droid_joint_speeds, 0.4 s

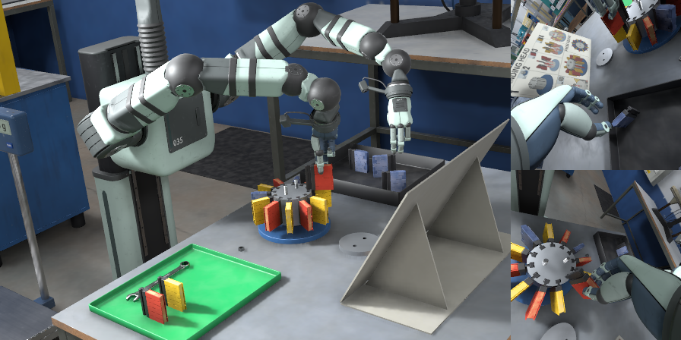R joints 125 -4 44 58 24 -75 -114, 520 18 151, 7 -17 -98, -53 83 -18, 7, tips 13 30 105, 18 50 104, 3 49 102, -8 34 56. L joints 134 34 29 77 24 -46 -84, 582 258 130, -6 8 -99, -55 83 10, 25, tips 13 -21 104, 20 -59 105, 5 -58 105, -8 -33 54. Torso joints 597. Base. Camera 1416 -1276 784, -60 71 -37, 79 61 -9

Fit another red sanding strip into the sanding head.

[0.00, 0.00, 0.00, 0.00, 0.00, 0.00, 0.00, 1.00, 0.000, 0.000, 0.000, 0.000, 0.000, 0.000, 0.000, 0.000, 0.000, 0.000, 0.000, 0.000, 0.10, -0.04, 0.04, -0.11, 0.14, -0.17, -0.04, 0.68, 0.000, 0.000, 0.000, 0.000, 0.000, 0.000, 0.000, 0.000, 0.000, 0.000, 0.000, 0.000, 0.000, 0.000, 0.000, 0.000]
